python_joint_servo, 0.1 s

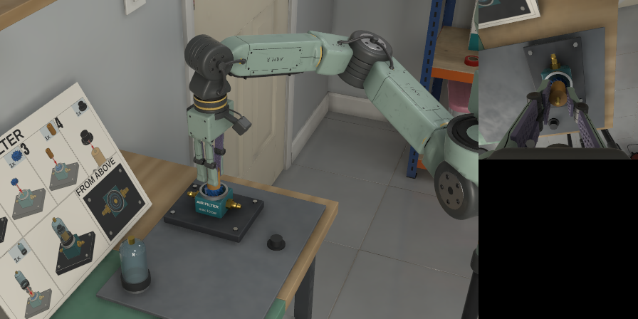R joints 71 105 -76 98 -73 102 -113, 689 -170 118, 0 0 -100, -60 -80 0, 24. Torso joints 564. Base. Camera 697 993 890, -4 -84 -54, -100 6 -1
arm.servo_j([1.243, 1.824, -1.322, 1.709, -1.281, 1.777, -1.969])
arm.gripper.move(0.024)
torso.move(0.564)
base.move(0.000, 0.000, 0.000)

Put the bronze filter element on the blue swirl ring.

arm.servo_j([1.243, 1.823, -1.323, 1.710, -1.282, 1.775, -1.969])
arm.gripper.move(0.038)
